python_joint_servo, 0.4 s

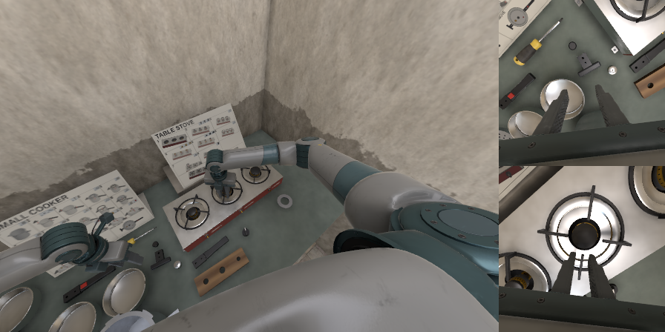R joints 57 21 -86 95 59 -85 101, 541 -51 121, 0 -1 -100, -46 -89 1, 25. L joints 55 68 -90 135 57 -77 55, 365 330 187, 0 0 -100, -26 -97 0, 53. Torso joints 935. Base. Camera 126 -25 853, 58 -22 -78, -35 -94 0
right.servo_j([1.000, 0.369, -1.498, 1.650, 1.029, -1.482, 1.760])
right.gripper.move(0.025)
left.servo_j([0.965, 1.188, -1.575, 2.349, 0.999, -1.336, 0.967])
left.gripper.move(0.053)
torso.move(0.935)
base.move(0.000, 0.000, 0.000)

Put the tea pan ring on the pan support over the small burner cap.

right.servo_j([1.011, 0.377, -1.490, 1.676, 1.038, -1.500, 1.771])
